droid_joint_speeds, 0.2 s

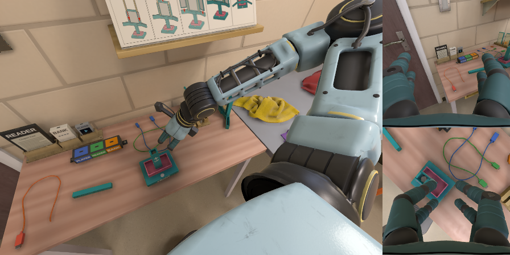R joints -32 118 21 140 72 -39 137, 412 -191 158, 41 25 -88, 49 -87 -2, 29, tips 19 -23 131, 19 23 131, -19 23 131, -19 -23 131. L joints -10 14 72 123 -73 94 -148, 336 425 295, 84 -54 -7, -54 -83 -16, 112, tips 19 66 131, 19 -66 131, -19 -66 131, -19 66 131. Torso joints 658. Base. Head -39 50. Camera 112 -48 594, 50 -41 -76, -63 -78 0

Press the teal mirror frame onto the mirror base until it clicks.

[1.44, -0.88, -1.25, -0.11, 0.03, -0.50, -0.53, 0.74, 0.000, 0.000, 0.000, 0.000, 0.000, 0.000, 0.000, 0.000, 0.000, 0.000, 0.000, 0.000, 0.00, 0.01, 0.00, 0.00, 0.00, 0.00, 0.02, 0.00, 0.000, 0.000, 0.000, 0.000, 0.000, 0.000, 0.000, 0.000, 0.000, 0.000, 0.000, 0.000, -0.005, 0.000, 0.000, 0.00, 0.00, 0.00]
